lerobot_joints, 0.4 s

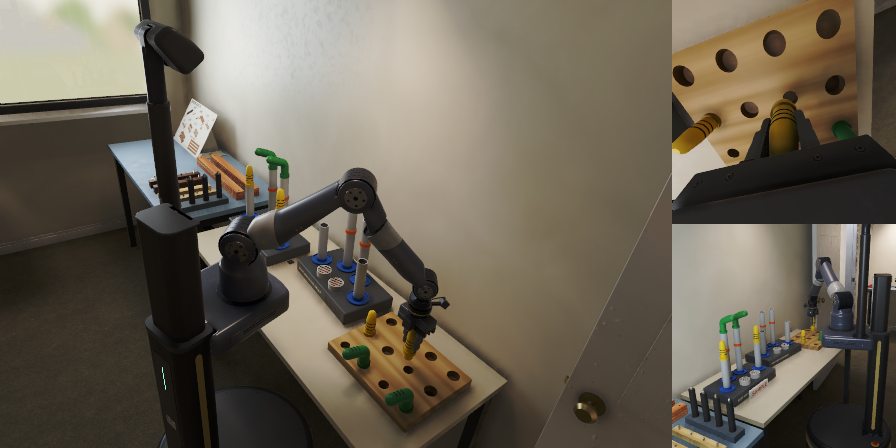R joints 59 61 73 0 46 -44, 332 -447 140, 0 0 -100, -25 -97 0, 33. Torso joints 585. Base. Camera -616 -822 1085, 70 52 -49, 63 -77 8
{"j1.pos": 58.7, "j2.pos": 61.2, "j3.pos": 73.4, "j4.pos": -0.1, "j5.pos": 45.5, "j6.pos": -44.2, "grip.pos": 30, "t1.pos": 584.6, "forward.pos": 0.0, "left.pos": 0.0, "turn_left.pos": 0.0}

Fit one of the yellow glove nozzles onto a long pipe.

{"j1.pos": 51.1, "j2.pos": 50.2, "j3.pos": 83.6, "j4.pos": -0.2, "j5.pos": 46.3, "j6.pos": -35.0, "grip.pos": 21, "t1.pos": 584.6, "forward.pos": 0.1, "left.pos": 0.1, "turn_left.pos": 0.0}
